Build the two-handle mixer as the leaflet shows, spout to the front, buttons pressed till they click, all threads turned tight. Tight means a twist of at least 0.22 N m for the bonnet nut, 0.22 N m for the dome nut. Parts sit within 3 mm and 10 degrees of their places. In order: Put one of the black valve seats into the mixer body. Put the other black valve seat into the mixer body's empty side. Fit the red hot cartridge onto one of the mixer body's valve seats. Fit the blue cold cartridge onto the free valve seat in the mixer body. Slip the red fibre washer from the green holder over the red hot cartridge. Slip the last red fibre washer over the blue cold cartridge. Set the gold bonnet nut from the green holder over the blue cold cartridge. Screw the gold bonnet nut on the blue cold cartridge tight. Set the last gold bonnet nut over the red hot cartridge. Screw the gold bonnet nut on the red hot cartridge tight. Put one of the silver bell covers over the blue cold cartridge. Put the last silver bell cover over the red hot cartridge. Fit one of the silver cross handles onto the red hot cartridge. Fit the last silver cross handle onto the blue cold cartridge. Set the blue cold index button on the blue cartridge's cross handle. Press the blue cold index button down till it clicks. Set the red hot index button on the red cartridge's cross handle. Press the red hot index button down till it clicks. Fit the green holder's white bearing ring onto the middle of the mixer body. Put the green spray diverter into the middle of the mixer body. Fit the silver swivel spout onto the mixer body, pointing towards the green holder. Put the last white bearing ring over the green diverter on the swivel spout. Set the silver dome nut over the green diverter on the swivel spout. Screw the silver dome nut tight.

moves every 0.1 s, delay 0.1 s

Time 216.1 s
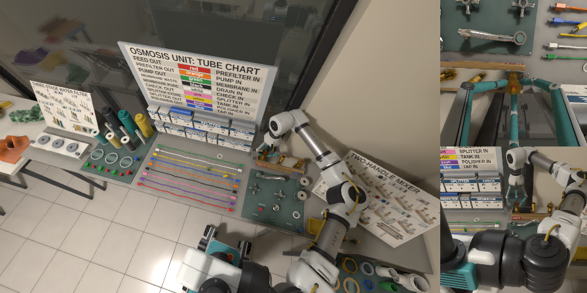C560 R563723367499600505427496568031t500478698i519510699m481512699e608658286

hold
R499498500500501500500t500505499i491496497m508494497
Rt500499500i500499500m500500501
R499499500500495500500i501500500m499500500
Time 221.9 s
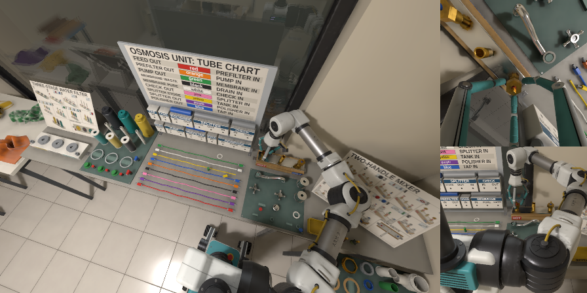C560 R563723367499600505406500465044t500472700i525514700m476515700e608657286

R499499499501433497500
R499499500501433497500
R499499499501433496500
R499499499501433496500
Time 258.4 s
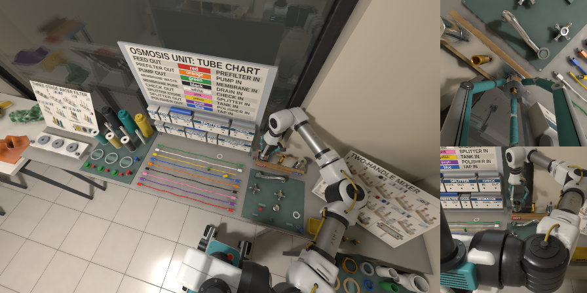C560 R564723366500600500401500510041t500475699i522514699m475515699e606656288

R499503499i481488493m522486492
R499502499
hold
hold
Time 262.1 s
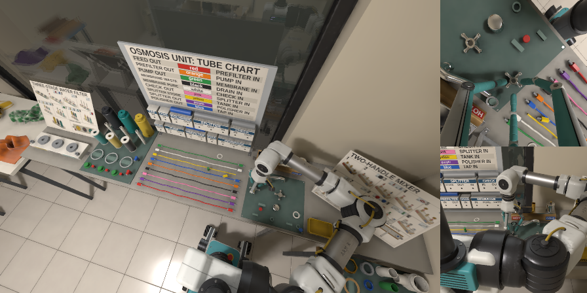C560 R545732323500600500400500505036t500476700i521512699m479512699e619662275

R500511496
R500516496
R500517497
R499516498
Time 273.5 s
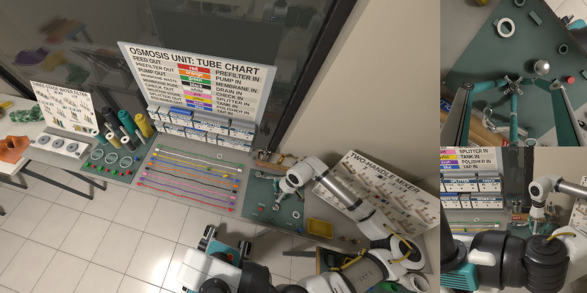C560 R578741314500600500400500506036t500475699i521512700m479512699e635665246

hold
Ri495497500
Rt500504500i495497499m504498500
Rt500505500i495497499
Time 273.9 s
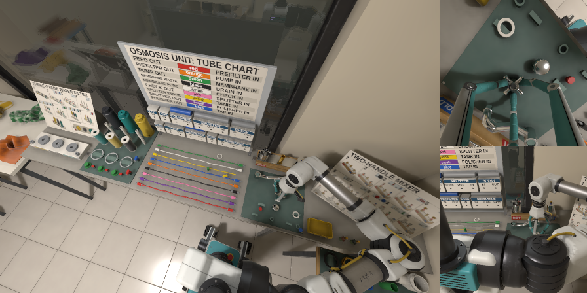C560 R578741314500600500400500506026t500480699i516509700m483510699e635665246

Ri499499499m504498500
Rt500499500i500499500m504498501
hold
Rm504498500
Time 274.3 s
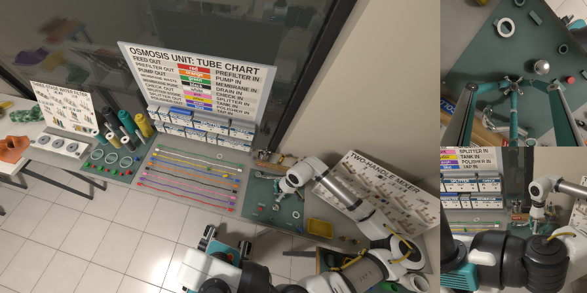C560 R578741314500600500400500506022t500482700i516510700m487508700e635665246

Rm505497500
Rm505497500
Rm505497500
Rm501499500
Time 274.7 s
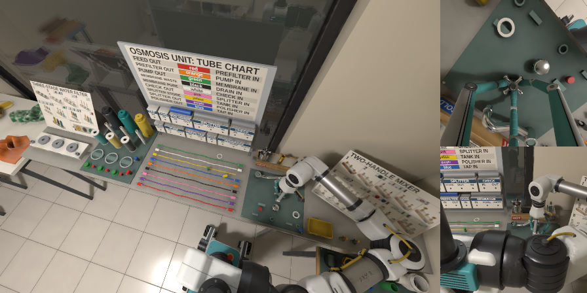C560 R578741314500600500400500506019t500480700i516509700m492505700e635665246

Rt500505499i494496498m506497498
Rt500507498i491495497m508496496
Rt500507498m508495496
hold
Ri491495497
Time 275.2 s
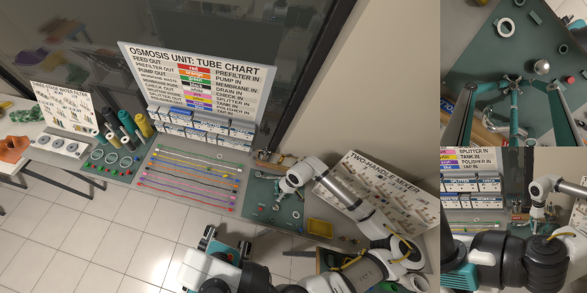C560 R578741314500600500400500506016t500482699i515509700m494504699e635665246

Rt500506498
Rt500507498i491494497
Rm508495497
hold
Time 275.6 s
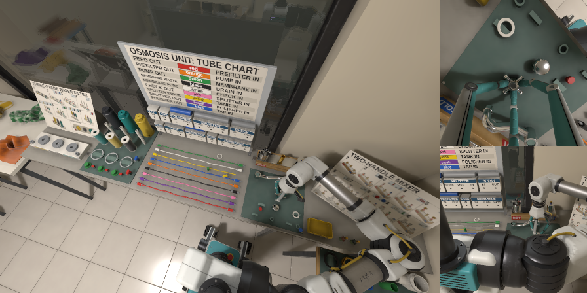C560 R578741314500600500400500506016t500482699i514509700m494504699e635665246

hold
R499493499
R499487500i490493496m509495496
R502475504t500508498
R507465510500499500500
R516458522
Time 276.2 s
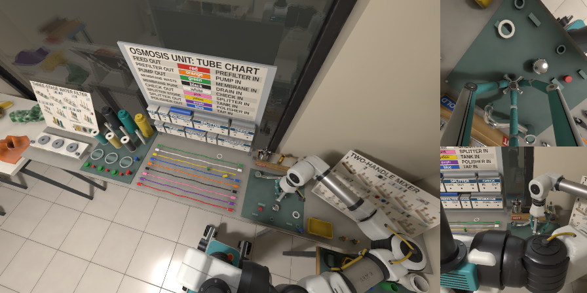C560 R578737315500600500400500506015t500482699i514509699m494504699e635663246

R523456532500498500500i489492496m510494496e496481511
R530458541
R534462546500498499500
R536466549500498499500
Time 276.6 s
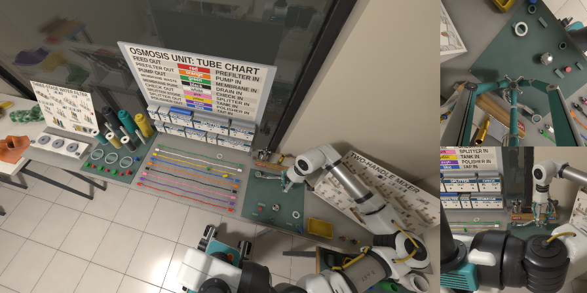C560 R588722327500600500400500504015t500482699i514508699m494504699e633657251

R537469550500498499500
R538472551501498500500m508497497
R538475551501498500500
R535482548501498499500
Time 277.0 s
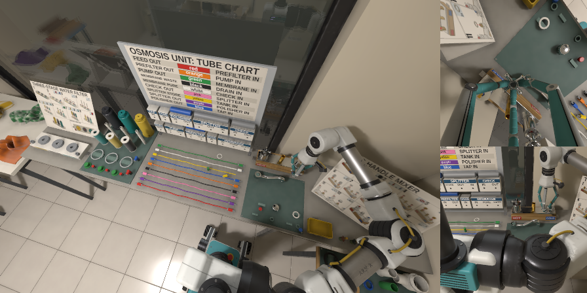C560 R601713343499600500400499501014t500482699i514509699m495503699e629653260

R531488541501498499500
R521498529
R512505517501499499500
R505507507
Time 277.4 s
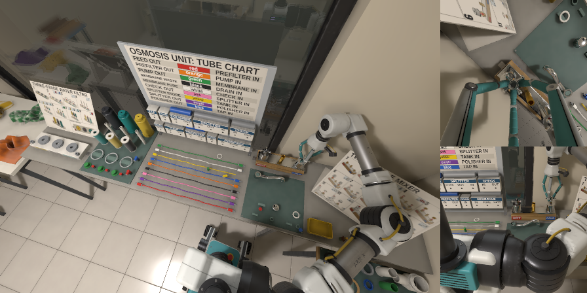C560 R609711354499600500400499500014t500482699i514509699m495503699e624652267

hold
Rt500509497i489491495m509498497
hold
hold
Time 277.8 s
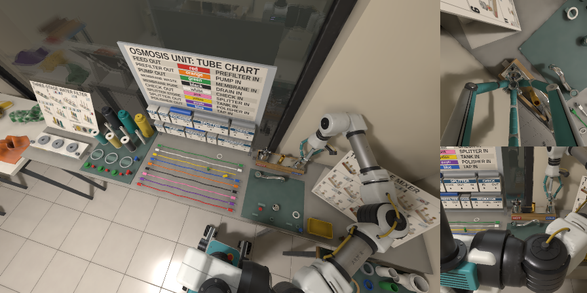C560 R610713355500600500400500499014t500483699i514509699m495503699e624652267

R498499499500499500500
R498500500500497500500
R498501500500496500500
R498501501500495500500
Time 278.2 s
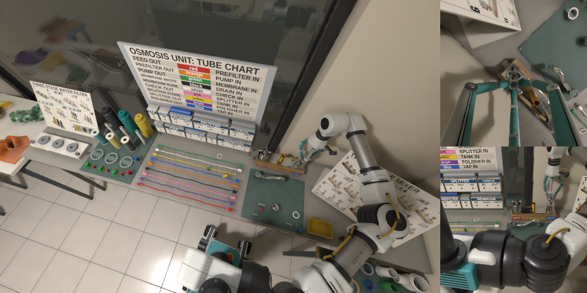C560 R610713355500600500400500497014t500483699i515509699m495503699e624652268

R498502500500496500500
R498502500
R498503499
R498503499
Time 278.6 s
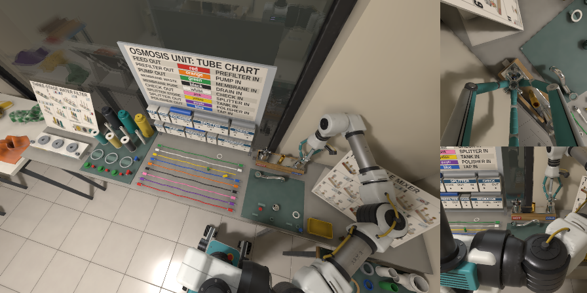C560 R610714355500600500400500493014t500483699i515509699m495503699e624653268

R498503499
R499504499
R499505499
R498506500
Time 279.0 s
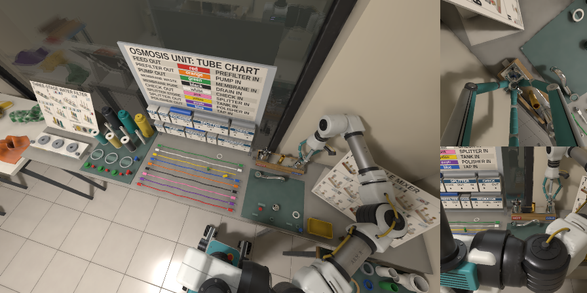C560 R610716355500600500400500493014t500483699i515509699m495503699e624654268

R498505500t500507498i489490496m508498498
R498504499
R498503499
hold
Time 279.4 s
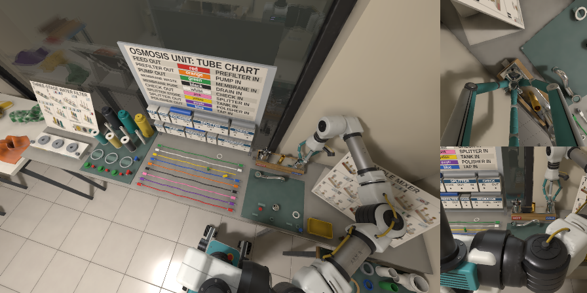C560 R610718355500600500400500493014t500483699i516508700m496504699e624655268

hold
Ri487492495m506498497
hold
hold
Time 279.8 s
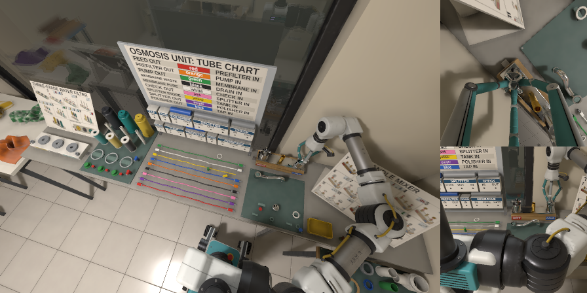C560 R610718355500600500400500493014t500483699i515508700m496504699e624655268

Rt500504499i494496498m503499499
R498498499t500499500i501500500m500500501
Rm499500500
Rt500498500i502500500m499501500
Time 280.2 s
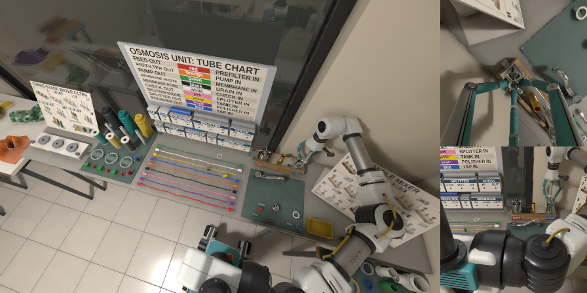C560 R610718355500600500400500493017t500481699i517509700m495504700e624655268

Rt500498500i502501500m498501500
Rt500498500i503501500m497502500
Rt500494500i504503500m491505500
Ri502502500m487507500
Rt500498500
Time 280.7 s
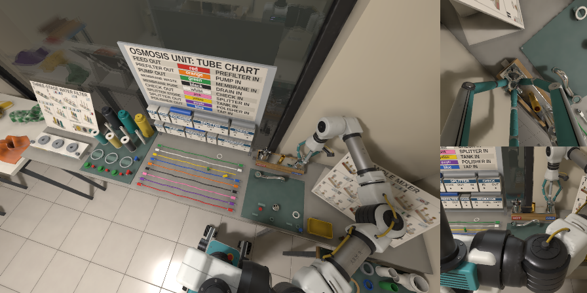C560 R610718355500600500400500493033t500474699i521511700m484510699e624655267

Rt500502500i499500500m494503500
R499493500
R499484500
R498477496500498500500t500503501i498499500m502498500
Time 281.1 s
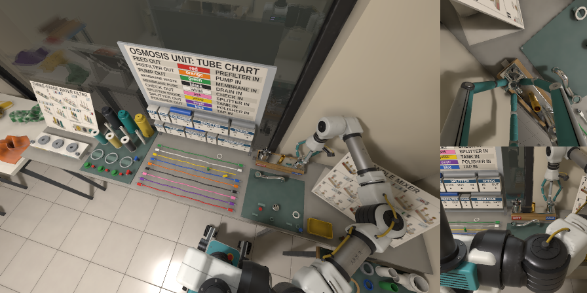C560 R610716355500600500400500493033t500477699i520511700m480512699e624654268

R497478490500496499500t500503499i494497498m505496498
R495485477500492499500t500501500i498499500m502499500
R493494460500489500500t500501500e519498469
R492502445500486500500t500500501
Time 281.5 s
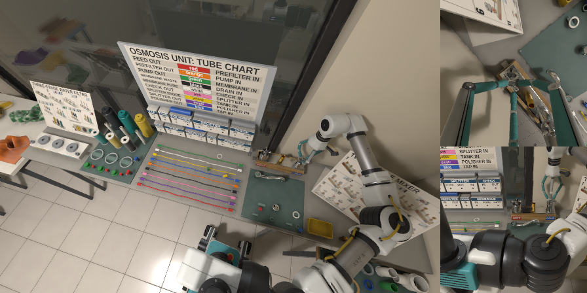C560 R609711350500600500401500486028t500479699i517510699m483510699e627652263

R491507436500486500500
R490510433500486500500
R489512433499486500500
R489513434499486501500
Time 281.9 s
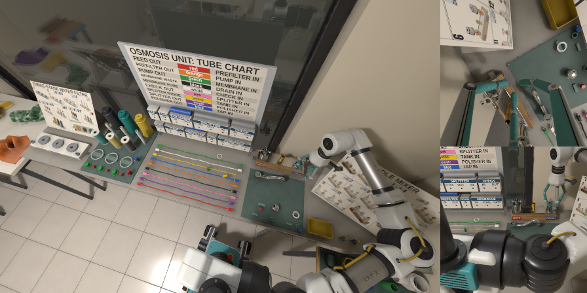C560 R606715329501600501404501471028t500479700i517510700m483510699e635654246

R489514434499487501500
R489515434499487501500
R489516433499487500500
R489517434499487500500
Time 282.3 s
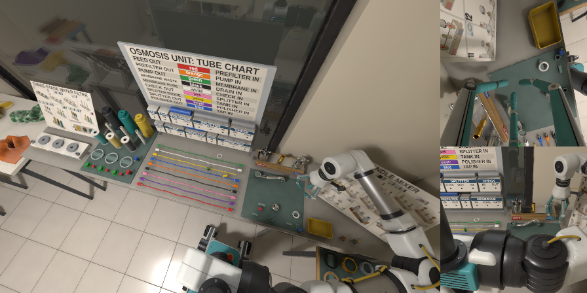C560 R602721305500600501411501455028t500479700i517510700m483510699e639657228

R489518434499487500500
R489519435499487500500
R489520435499486500500
R490520439499486500500
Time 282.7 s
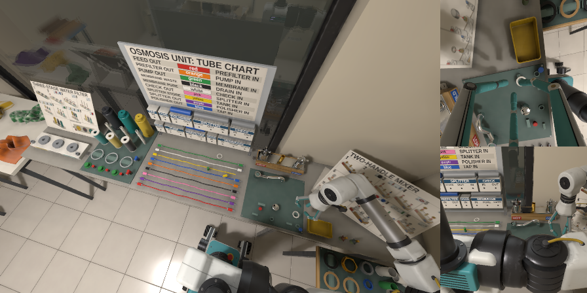C560 R599726287501600501417501444028t500479700i517510700m483510699e640659209

R491521445499486500500
R493520458499489500500
R495519473499492500500
R496514486500495501500
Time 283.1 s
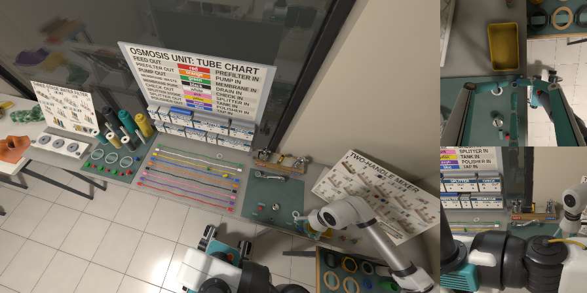C560 R597733273501600500426501433028t500479700i517510700m483510699e638659195

hold
R498503498500499500500
hold
hold
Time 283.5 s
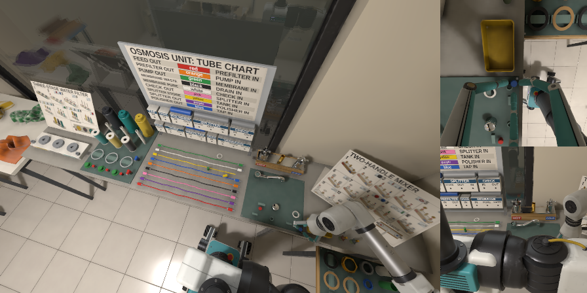C560 R597736271500600500427500431028t500479700i517510700m483510699e638659193

hold
hold
R499501499500495500500
R499504499500490500500
R499506499500486500500
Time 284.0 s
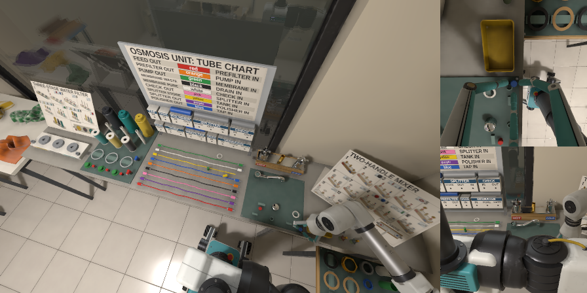C560 R597736271500600500430500428028t500479700i517510700m483510699e638659193

R499507499500484500500
R499510500500487500500
R499512500
R499510500
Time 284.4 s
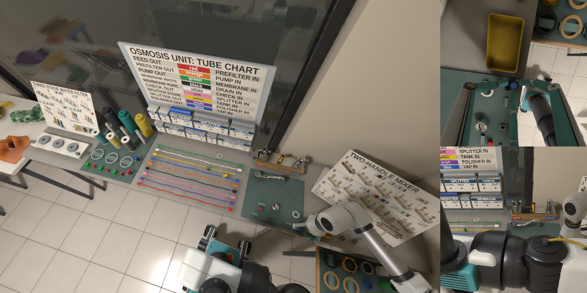C560 R597739271500600500441500419028t500479700i517510700m483510699e638660193

hold
hold
hold
R498499499t500503500i498499500m502498500
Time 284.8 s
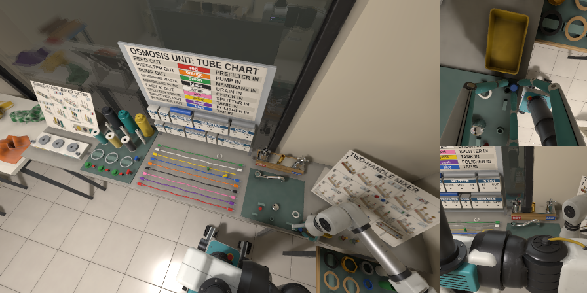C560 R597741271500600500442500418028t500479700i517510700m483510699e638660193

Rt500505500i496497500m504497500
Rt500505500i496497500
Rt500505500i496497500m504498500
Rt500505500i495498500m504498500
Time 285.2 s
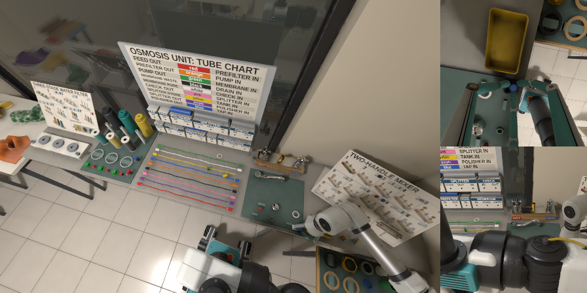C560 R597741271500600500442500418018t500485700i513507700m487508699e638660193

Rt500505500i495498500m504498500
Rt500502499i498499499m502499499
Rt500506498i493496497m507495497
Rt500509496i489493495m512493495
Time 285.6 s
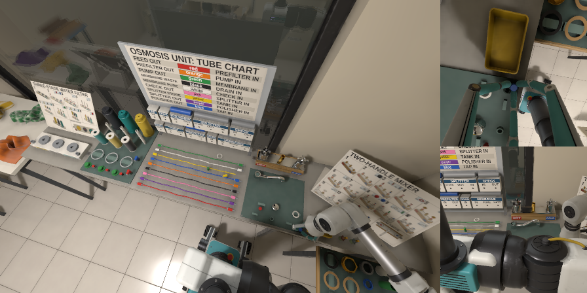C560 R597741271500600500442500418015t500487700i512507700m487508700e638660193

hold
Rt500508497i490494496
Rt500507498
hold
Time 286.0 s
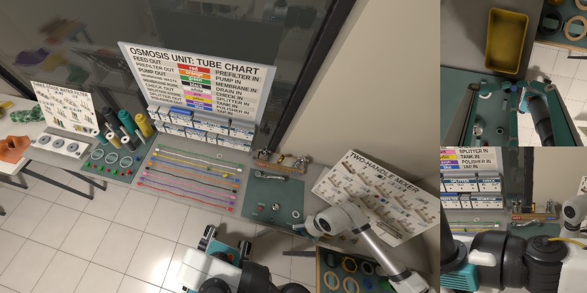C560 R597741271500600500442500418013t500488699i511507699m488507699e638660193

hold
R499493500
R499487501
R500479510500501500500
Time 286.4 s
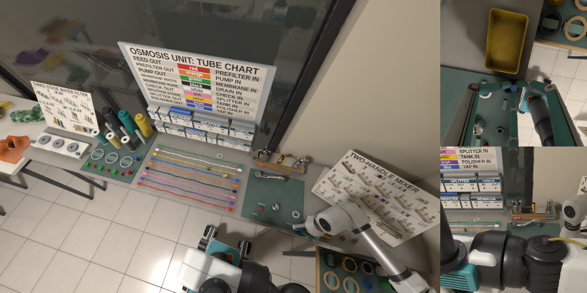C560 R597739271500600500442500419013t500488699i511506699m488507699e638660193

R502474521500502500500
R505470539500503500500e506497535
R507469553500504500500e506496549
R509469563500504500500e505494558
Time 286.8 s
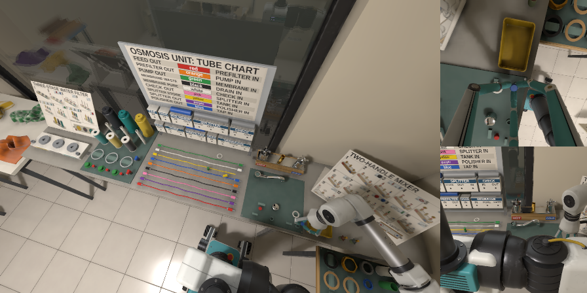C560 R599732281500600500440500420013t500488699i511506699m488507699e639659203

R509470567500504500500
R510471568500504499500
R510472569501504499500
R509473569501505499500
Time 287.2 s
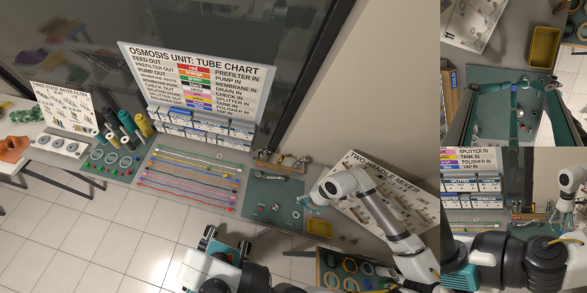C560 R602722303500600500436499423013t500488699i511506699m488507699e640657223

R509474569501505500500
R509475570501504500500
R510476570501504499500
R510478570501504499500e479487558
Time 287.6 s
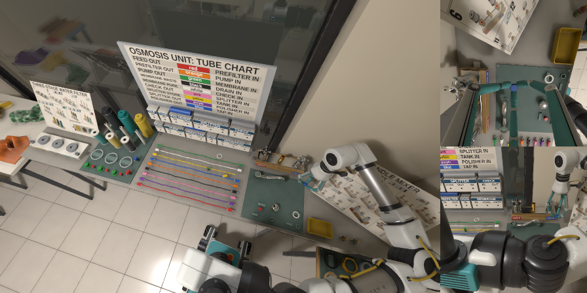C560 R606714325499600500432499426013t500488699i511506699m488507699e636654243

R510480569500505499500
R509483565501505499500
R508488558501504499500
R506497542501503499500
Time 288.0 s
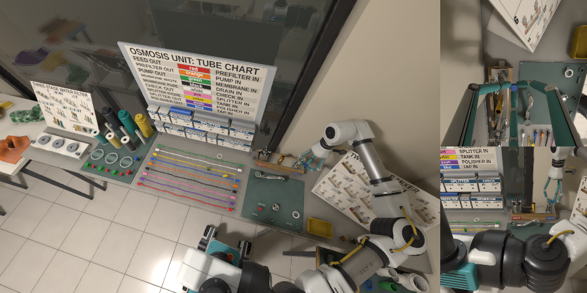C560 R610709347499600499429499430013t500488699i511506699m488507699e628651261

R503503525501502499500
R501505511
hold
hold
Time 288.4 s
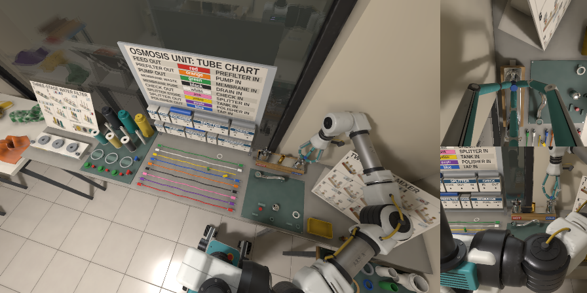C560 R612711353500600499427500431013t500488699i511506699m488507699e625651266

hold
hold
R498500499
R498501499501501500500
R498503500
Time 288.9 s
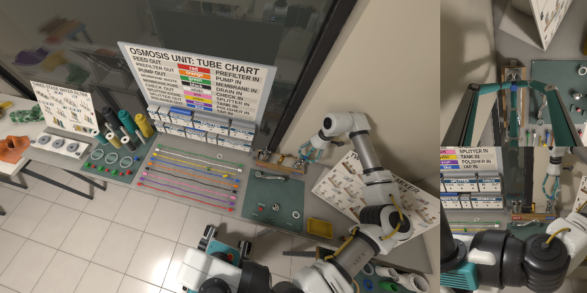C560 R612711354500600500427500431013t500488699i511506699m488507699e625651266

R498504500
R498504499
R498504499
R499503499
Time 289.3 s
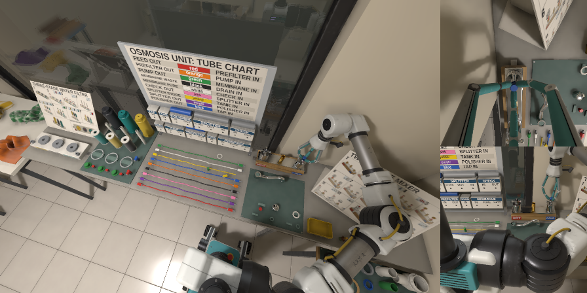C560 R611713354500600501427500432013t500488699i511506699m488507699e625652266

R499503500
R499503500
hold
hold
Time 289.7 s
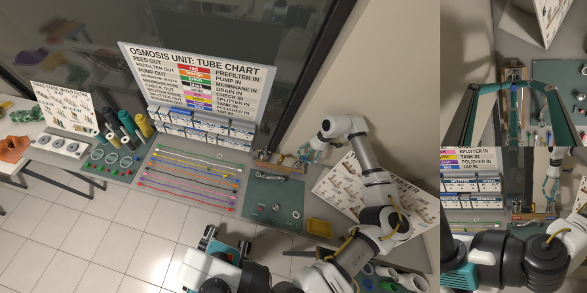C560 R612713354500600501427500432013t500488699i511506699m488507699e625652266

R499499500
hold
Rt500506498i489495496
R498499499
hold
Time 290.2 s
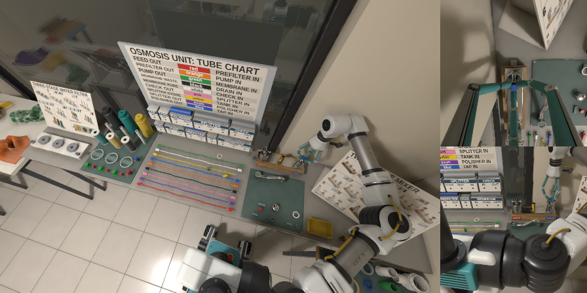C560 R612713354500600501427500432013t500488699i511506699m488507699e625652266

hold
hold
Rt500505499i493497498m507496498
Rt500501500i498499500m502499500
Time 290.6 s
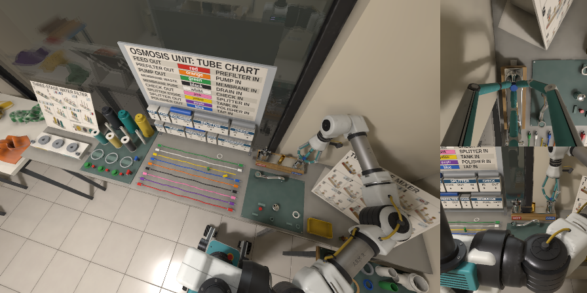C560 R611713354500600501427500432013t500487699i511506699m488507699e625652266

Rt500499500i501500500m499500500
R498499500t500499500i501501500m499501500
Rt500498500i502501500m498501500
Rt500497500i502501500m498501500
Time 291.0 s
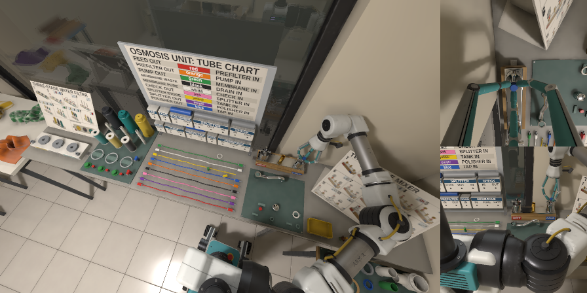C560 R611713354500600501427500432017t500486699i513507700m487508700e625652266

Rt500496500i503502500m497502500
Rm498501500
R499498499t500498500
hold
